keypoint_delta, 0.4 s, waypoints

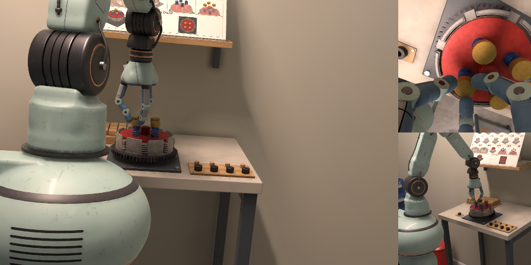R -136 308 1374, 0 100 0, 100 0 0, 22, tips 0 -19 146, 17 8 147, -16 12 147. Base. Camera 431, 2 24 97, 100 -9 0

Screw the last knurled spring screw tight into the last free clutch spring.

R499484500487500500514500499t500493500i506504500m493502499 B500500500
